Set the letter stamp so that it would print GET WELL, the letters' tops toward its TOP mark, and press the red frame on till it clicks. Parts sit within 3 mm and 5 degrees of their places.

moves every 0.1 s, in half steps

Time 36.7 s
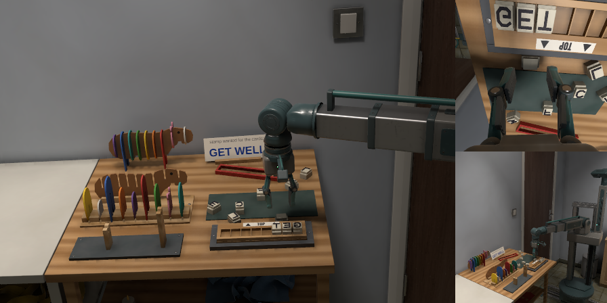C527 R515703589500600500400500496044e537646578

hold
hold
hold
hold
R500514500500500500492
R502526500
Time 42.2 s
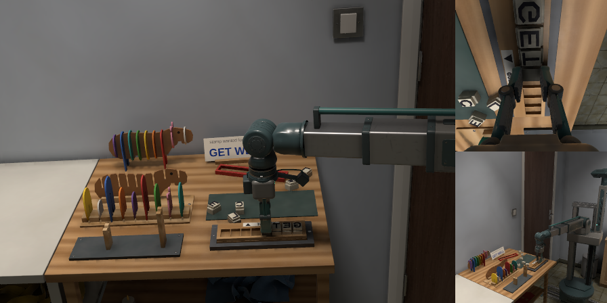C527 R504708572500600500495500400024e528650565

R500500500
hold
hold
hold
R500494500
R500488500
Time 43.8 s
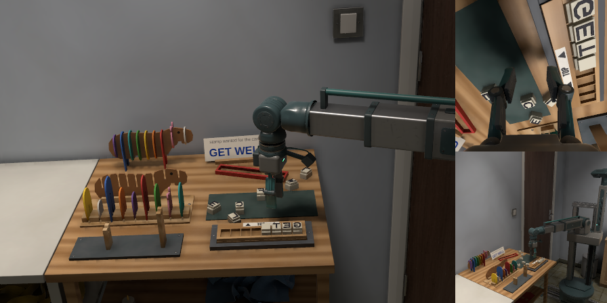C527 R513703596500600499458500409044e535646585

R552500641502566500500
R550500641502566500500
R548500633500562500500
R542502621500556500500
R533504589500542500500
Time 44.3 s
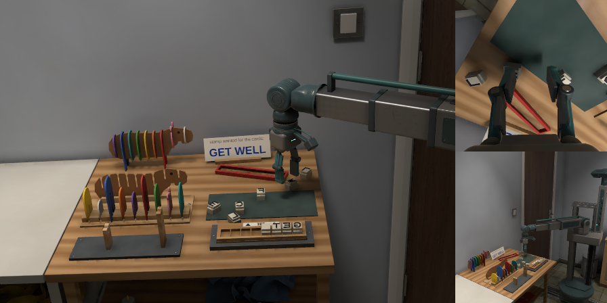C527 R523703624500600499422499438044e543646610

R521506556502526498500
R510506526502512498500
hold
hold
R500500500
hold
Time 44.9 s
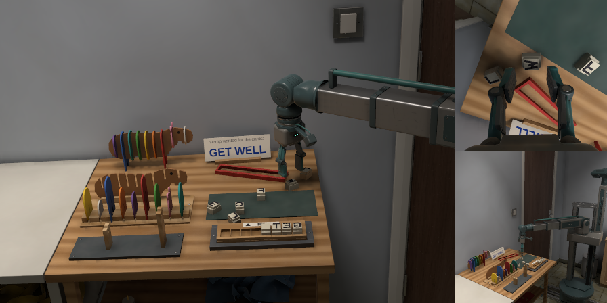C527 R525704632500600500415501447044e545647616

hold
R500512502490502498500
R500526504480502496500
R500538504478502496500
R500544502
R500538498
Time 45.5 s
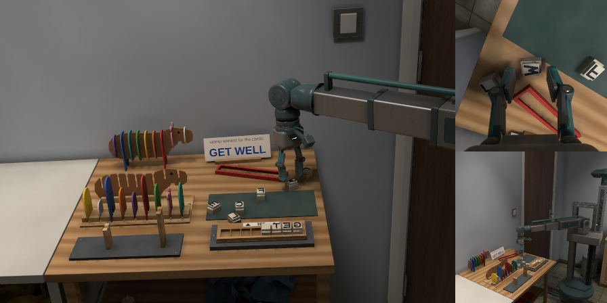C527 R525709632503599490415497448044e543651622

R500530496498500500500
R500520498
R500512498498500500460
R500506500500500500460
R500502500500500500460
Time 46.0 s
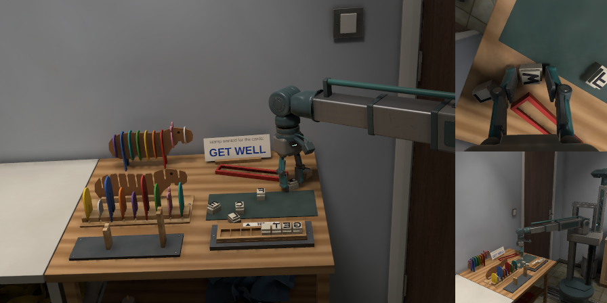C527 R525714632503599489415496448036e543655622

R500500500500500500464
hold
hold
hold
R500490500
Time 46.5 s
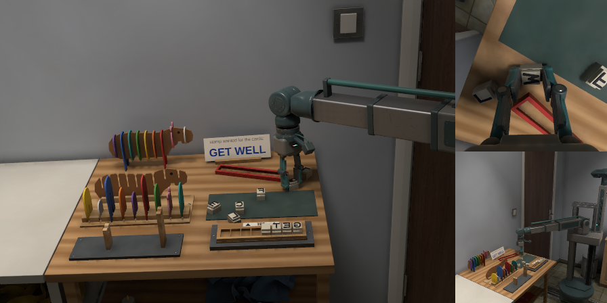C527 R525714632503599489415496448031e543655622

R500478500
R500460500
R500448498
R496446492500496500500
R490450480502490500500
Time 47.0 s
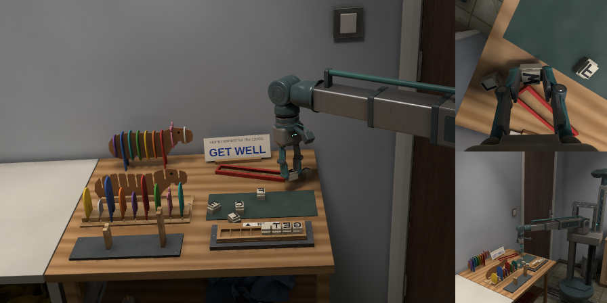C527 R525706631502599489415496448031e543649622

R477466448504476500500
R461476415504460502500
R448488385506446502500
R440494371506438502500
R436498363506434504500
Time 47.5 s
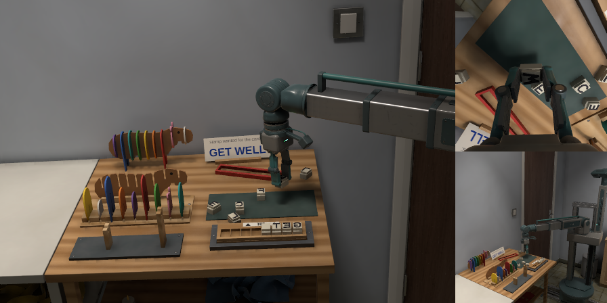C527 R517701614504600494433498426031e536644604

R434498359504434504500
R434498359504434506500
R436500361504434506500
R440502367504438506500
R446504379502444506500
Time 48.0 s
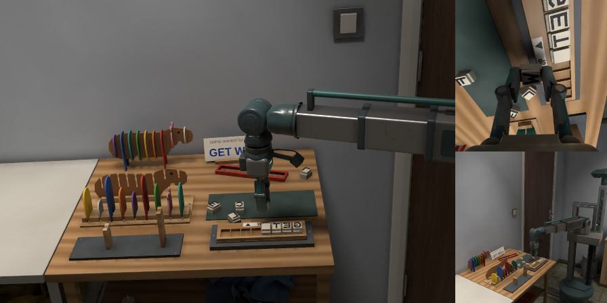C527 R503701582502600500479500402031e526644576

R459504409500458506500
R473508444500472504500
R486518474
R494530490
R500534498
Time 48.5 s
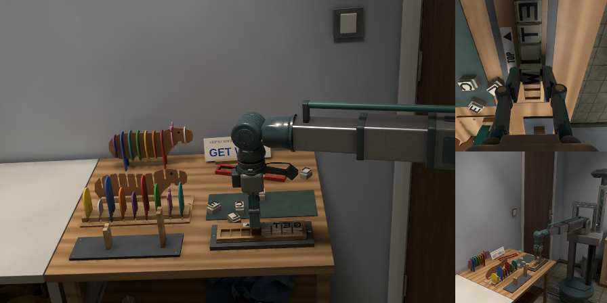C527 R498703572500600500495500400031e522646565

R500530500
hold
hold
R500502500
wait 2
R500504500
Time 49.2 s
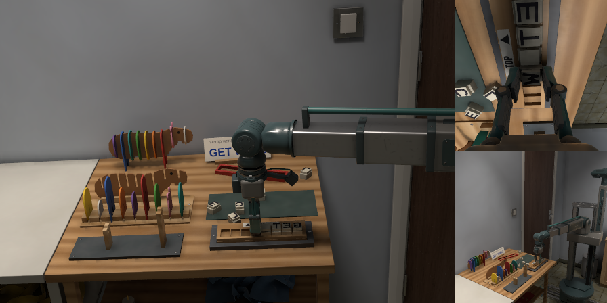C527 R498707572500600500495500400031e522650565

R500506500500498500500
R500510500
R500512500
R500514500
R500514500
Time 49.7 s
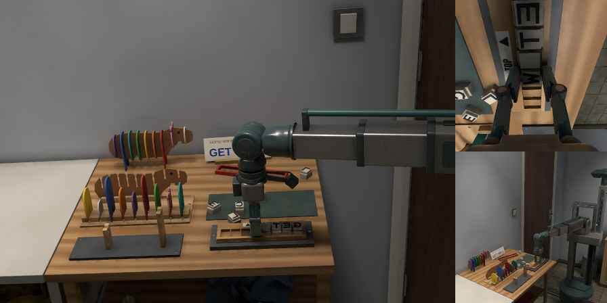C527 R498710572500600500496500400031e522651565

hold
R500504500
hold
hold
R500504500500500500513
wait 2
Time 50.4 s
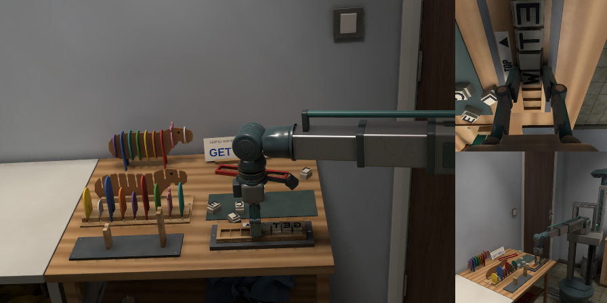C527 R498710572500600500496500400031e522652565

hold
hold
hold
R500494500
R500486500
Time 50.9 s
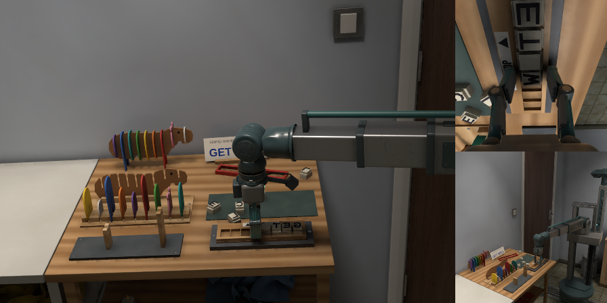C527 R498710572500600500496500400044e522652565

R500476500
R500466500
R496466504500502500500
R492474512500508500500
R473484536500522500500
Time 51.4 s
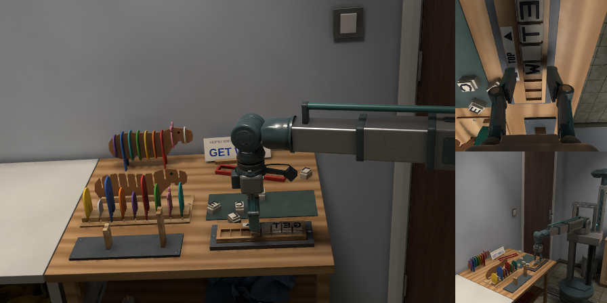C527 R497704573500600500494500400044e522647565

R449490567500542500500
R424494599500560500500
R408498623500574500500
R404498629500578500500
R406498627500578500500
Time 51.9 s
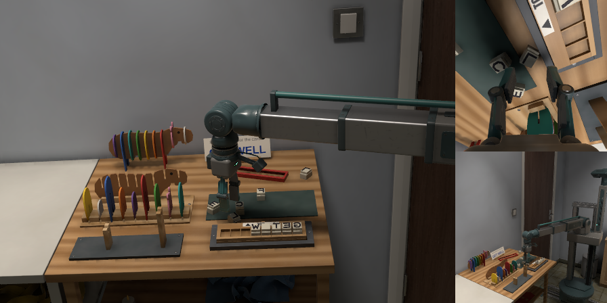C527 R481703595500600500450500413044e506646583

R422498603500564500500
R447498571500544500500
R471498540500524500500
hold
hold
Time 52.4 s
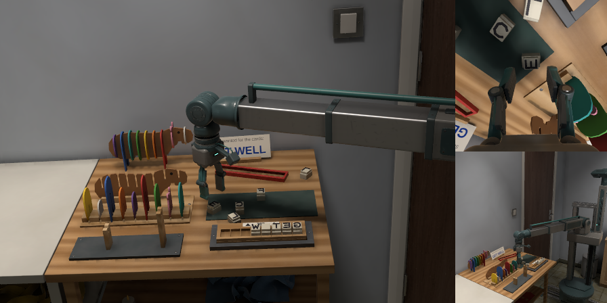C527 R472703607501600500429500429044e495646597

hold
hold
R500512500502500500492
R500524500
R500536500
R500538500
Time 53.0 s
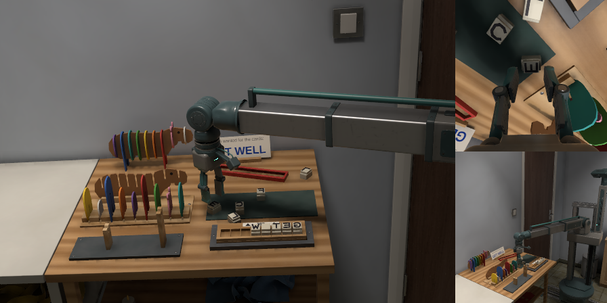C527 R472706607501600500429501429036e495648597

R500536500
R500528500
R500520500
R500510500500500500464
hold
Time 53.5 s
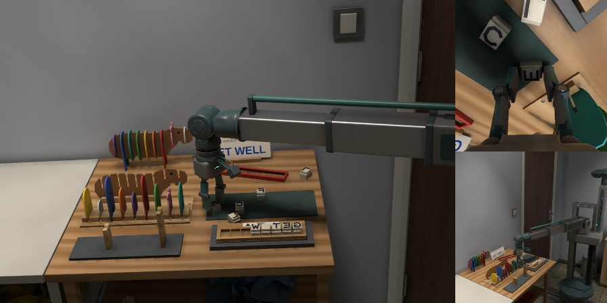C527 R472711607501600500429501429036e495653597

hold
hold
hold
hold
R500498500
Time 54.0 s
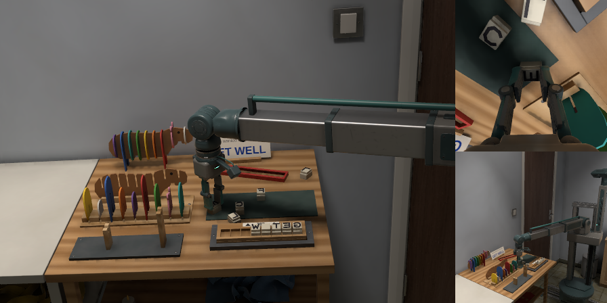C527 R472712607501600500429501429024e495653597

R500490500
R500478500
R500460500
R500448500500502500500
R502446496500508500500
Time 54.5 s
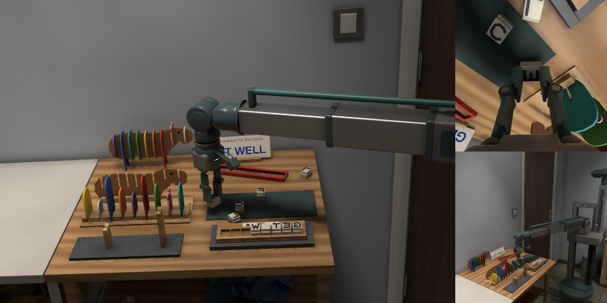C527 R472706607501600501429501429024e495649597

R504454490500518500500
R512466478500542500500
R521478464500570500500
R527488452500594502500
R531494444500608502500
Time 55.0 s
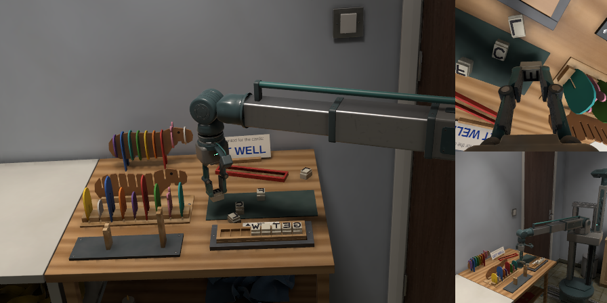C527 R475699601500600500406500465024e498642592

R533496443500614500500
R535498443500618500500
R533498443500618500500
R535500443500618500500
R533500443500618500500
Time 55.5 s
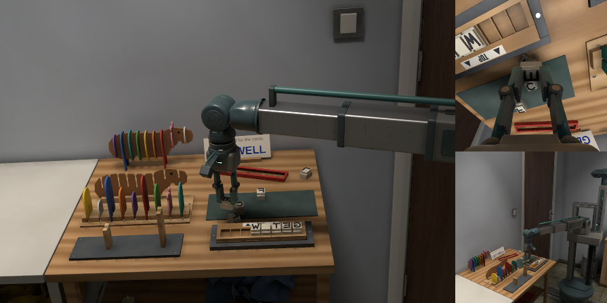C527 R483699589500600501411500547024e505642581

R535500441498620500500
R533500441500620500500
R533500443500618500500
R531502444500612500500
R529502450500600500500
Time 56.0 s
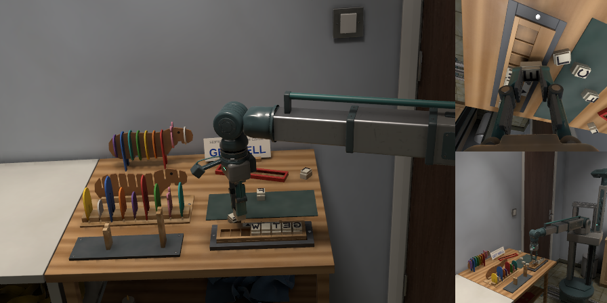C527 R489699577500600500476500597024e512642570

R523504462500576500500
R514508476500550500500
R506520488
R502532496
R500534500500502500500
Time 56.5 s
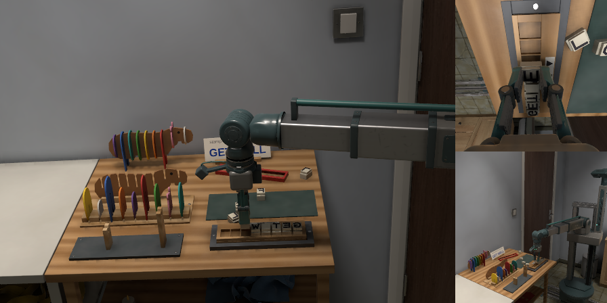C527 R492701573500600500504500600024e516644566

R500530500
R500518500
hold
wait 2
R500502500
R498504500
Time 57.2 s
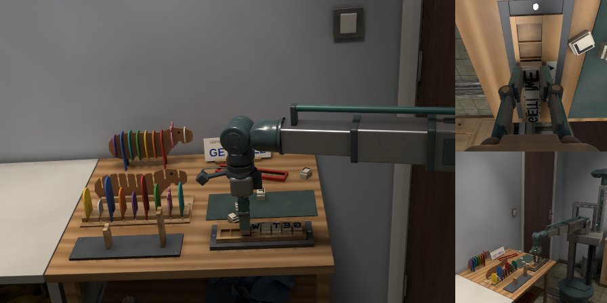C527 R492705573500600500504500600024e516648566

R498508500
R498512500
R500514500
R500514500
R500510500
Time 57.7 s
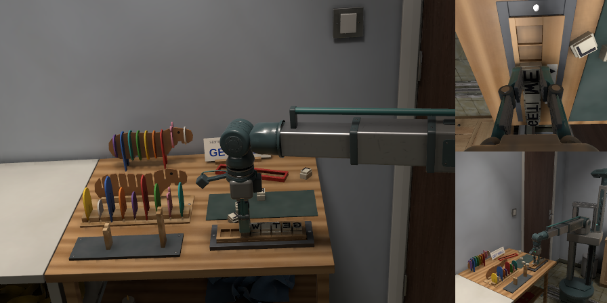C527 R492707573500600500504500600024e515650566

hold
hold
R500500500500500500520
hold
hold
hold
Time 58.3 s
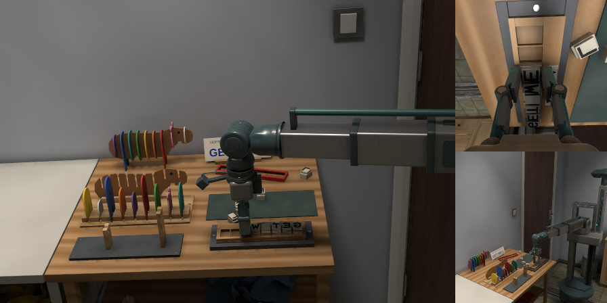C527 R492708573500600500504500600037e515650566

hold
hold
hold
R500494500
R500488500
R500482500
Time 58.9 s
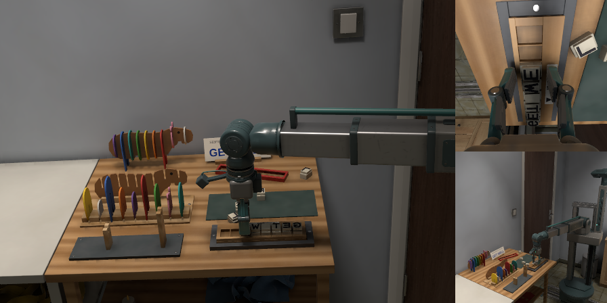C527 R492708573500600500504500600044e515650566

R502478502
R506480508500494500500
R512482518500482500500
R527488546500454500500
R545492575500428500500
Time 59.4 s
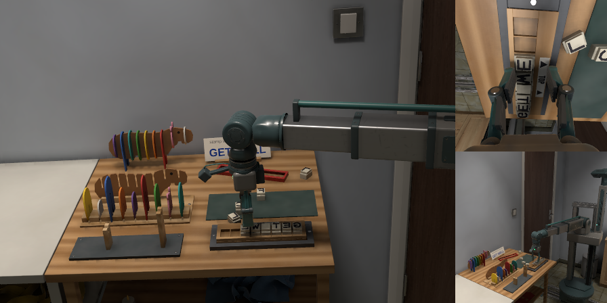C527 R494704577500600500490500599044e517646568

R562496603500402500500
R572498617500388500500
R578500623500380500500
R578500625500376500500
R578500625500376500500
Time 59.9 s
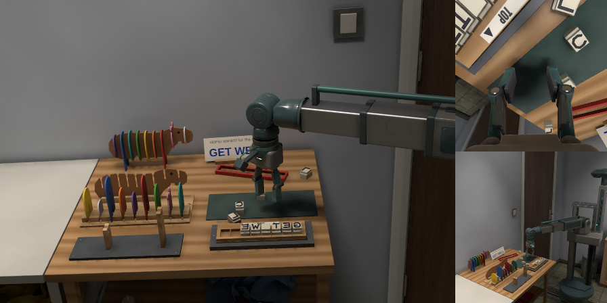C527 R509703602500600500421500561044e530646588

R578500625500374500500
R578500625502376500500
R578500625502376500500
R578500627502376498500
R576500625502376498500
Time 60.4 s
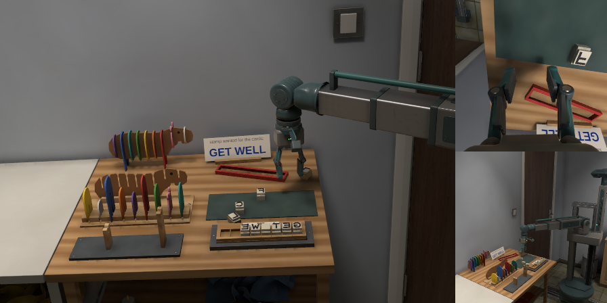C527 R526703628500600500403500476044e544646611

R572500619500382498500
R566502607500394500500
R549504579500420500500
R531506550502448500500
R516506522
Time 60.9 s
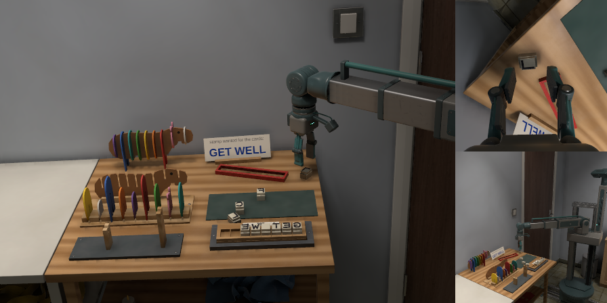C527 R537704646500600500435500424044e555646628

R506504508502490498500
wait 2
R500500500500500500500
hold
R500506502498500498500
R498518502494500494500
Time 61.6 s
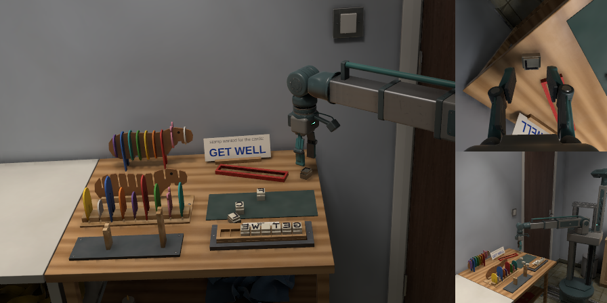C527 R537704647500600500437500422044e555647629

R498532502494500490500
R498542500494500492500
R500544498
R502536498
R502526500
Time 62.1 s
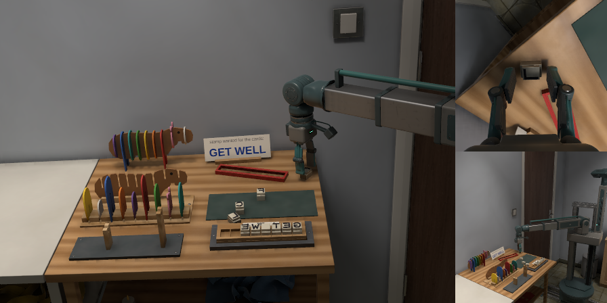C527 R537712647505600497437501422044e552654631

R500516500
R500508500500500498460
R500504500500500498460
R500500500500500500460
R500500500500500500464
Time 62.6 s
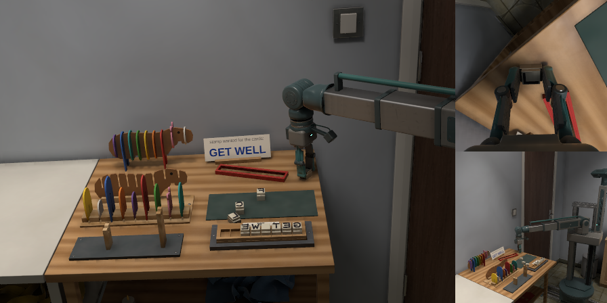C527 R537714647506600497437501422031e552655631

hold
hold
R500494500
R500484500
R500468500
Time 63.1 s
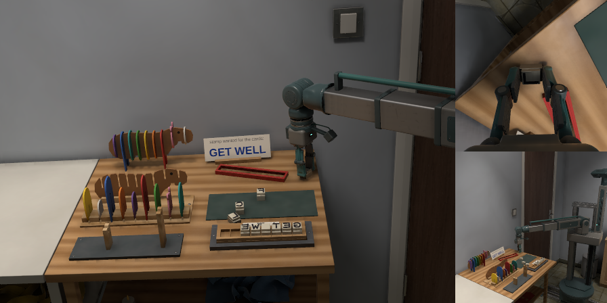C527 R537713647506600497437501422031e552655631

R500454500
R498446496500504500500
R492446488500512500500
R479456468500532500500
R457470439502558502500
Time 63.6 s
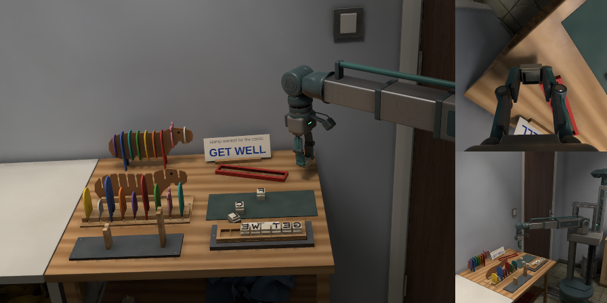C527 R536703645505600496432501427031e551646630

R435482411502586502500
R422492389502606502500
R414496379502618502500
R412498375502622502500
R412498375502624502500
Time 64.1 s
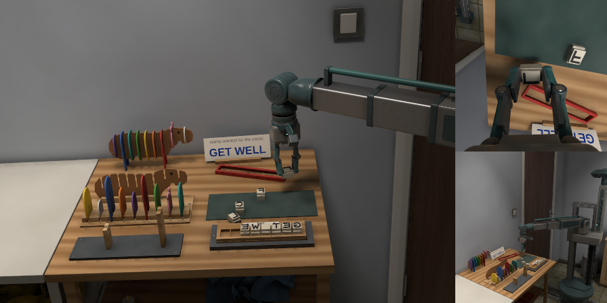C527 R521701623502600496400501490031e540644611

R412500375502624502500
R414500375502624500500
R414500375502624500500
R412500375502624498500
R412500375502624498500
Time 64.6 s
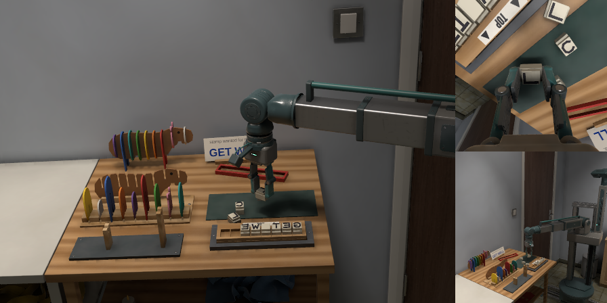C527 R504701600499600498424500565031e525644587

R414502379502622498500
R422502385502614498500
R435504407500594500500
R455506435500566500500
R475514464500538500500
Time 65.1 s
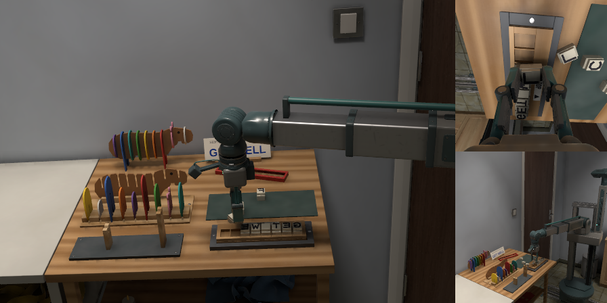C527 R488701576500600500493500600031e511644568

R490526484
R498534494
R500532500
R500522502
R500512502
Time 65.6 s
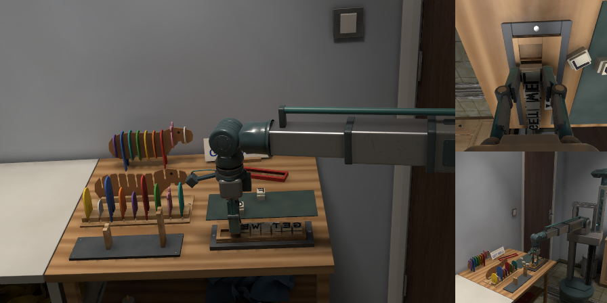C527 R486706573501600500505500600031e509649566

hold
R500502500
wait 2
R500502500
R500504500
R500508500
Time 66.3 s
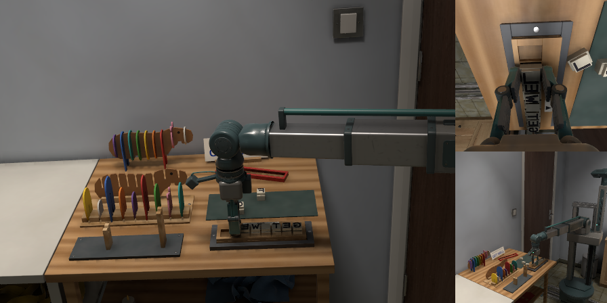C527 R486708573500600500505500600031e509650566

R500512500
R500514500
R502514500
R502508500
hold
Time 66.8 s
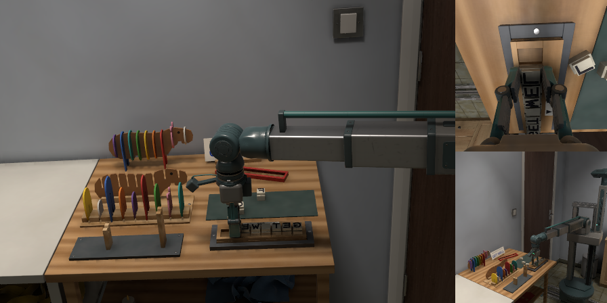C527 R486710573500600500505500600031e509652566

hold
R502506500500500500513
hold
hold
hold
hold
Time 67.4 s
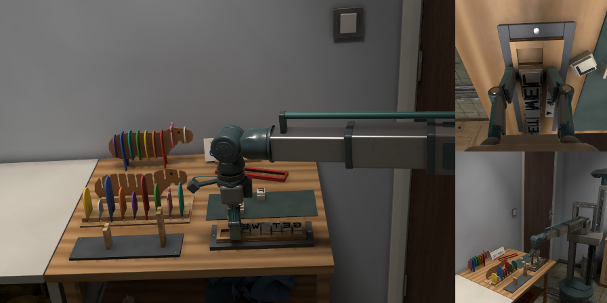C527 R486711573500600500505500600044e510652566

hold
R500494500
R500486498
R500474498
R500466500
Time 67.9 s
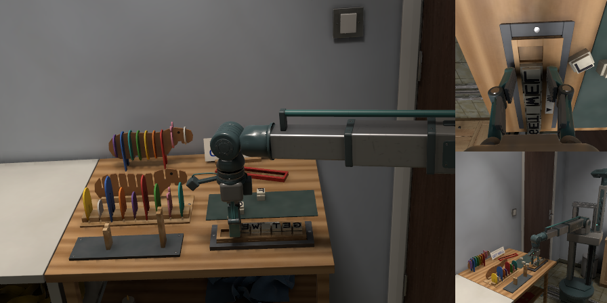C527 R486708573500600500505500600044e510651566

R500466504500496500500
R500474510500492500500
R498484528500474500500
R497490554500452500500
R497494578500432498500
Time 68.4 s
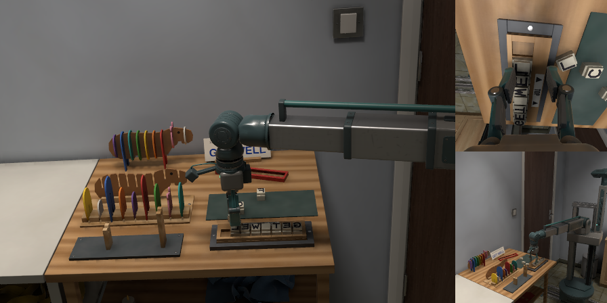C527 R486704577500600500492500600044e510646569

R497496590500420498500
R497498582500428500500
R497498558500448500500
R499498532500470500500
R500498514
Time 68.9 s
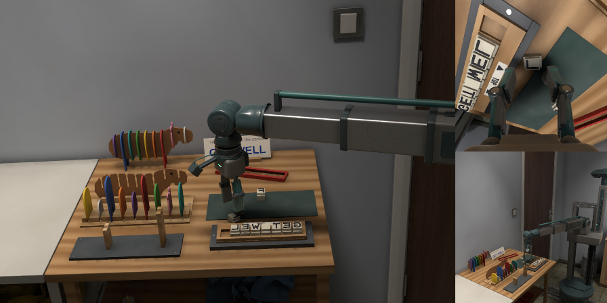C527 R485703592500600500449500586044e508646582

hold
hold
hold
R502512500502500508487
R506524498504500516500
R506538498504500516500
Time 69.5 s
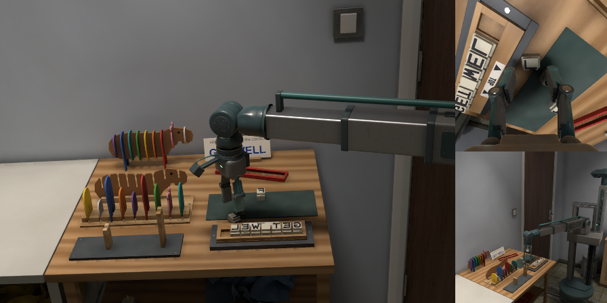C527 R485704592498600501448499586044e510647582

R504540500504500512500
R498538500
R498530502
R498518500
R500510500500500500469
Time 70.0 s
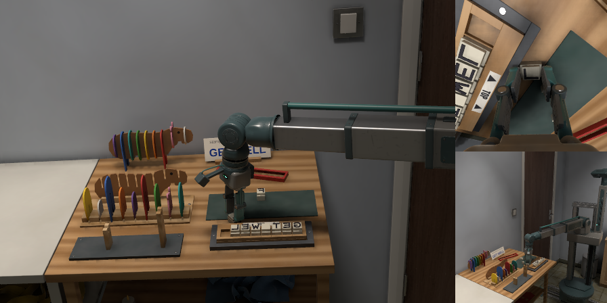C527 R485711592492600503448493585031e513653581

hold
R500502500
hold
hold
hold
